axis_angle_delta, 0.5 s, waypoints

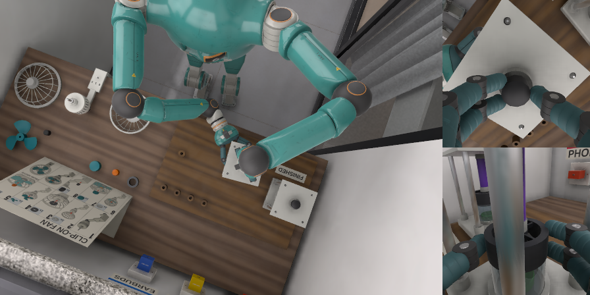R 509 210 91, 74 67 -6, 67 -74 1, 51, tips 0 -34 145, 12 34 146, -12 34 146. L 514 214 218, 1 1 -100, 85 52 2, 21, tips 0 21 146, 12 -17 147, -12 -17 147. Base. Camera 542 138 1086, -7 -1 -100, -20 98 0

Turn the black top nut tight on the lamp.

right position: 0.0 -0.1 -0.5; rotation: -0.52 0.83 -0.20 0.5; gripper: 3.7; thumb: 0.0 3.6 -1.4; index: 0.0 -3.0 -0.8; middle: 0.0 -3.0 -0.8
left position: 0.1 0.0 0.0; rotation: 0.01 0.01 -1.00 62.4; gripper: 0.7; thumb: 0.0 -0.4 -0.2; index: 0.0 0.4 -0.2; middle: 0.0 0.1 0.0
base: 0.0 0.0 0.0
